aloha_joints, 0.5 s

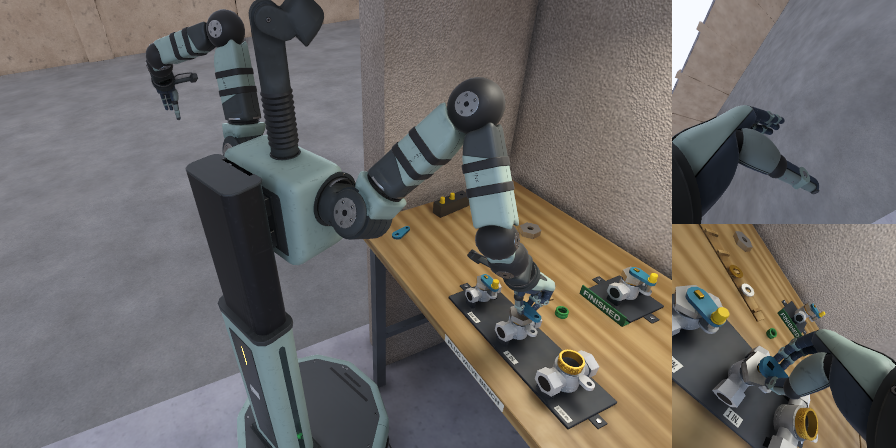R joints 152 26 -81 132 -54 6 -54, 263 -504 111, -1 -3 -100, 95 -30 0, 19, tips 11 22 105, 19 54 105, 5 53 105, -8 36 47. L joints 167 10 -115 111 -43 -23 -7, 74 629 319, 0 3 -100, -31 -95 -3, 81, tips 13 10 103, 18 -89 104, 3 -89 105, -11 -90 102. Torso joints 719. Base. Camera -436 -739 810, 52 63 -58, 74 -67 -7
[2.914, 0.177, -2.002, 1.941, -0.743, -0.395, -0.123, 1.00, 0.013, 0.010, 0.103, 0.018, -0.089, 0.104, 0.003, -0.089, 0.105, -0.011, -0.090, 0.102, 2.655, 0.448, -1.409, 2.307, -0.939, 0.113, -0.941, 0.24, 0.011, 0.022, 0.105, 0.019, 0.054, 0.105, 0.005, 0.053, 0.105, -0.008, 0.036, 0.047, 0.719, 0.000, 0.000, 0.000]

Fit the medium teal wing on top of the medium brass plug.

[2.914, 0.177, -2.002, 1.942, -0.743, -0.395, -0.123, 1.00, 0.013, 0.010, 0.103, 0.018, -0.089, 0.104, 0.003, -0.089, 0.105, -0.011, -0.090, 0.102, 2.662, 0.462, -1.411, 2.305, -0.944, 0.126, -0.935, 0.06, 0.013, 0.037, 0.101, 0.019, 0.048, 0.104, 0.005, 0.045, 0.103, -0.008, 0.037, 0.047, 0.719, 0.000, 0.000, 0.000]
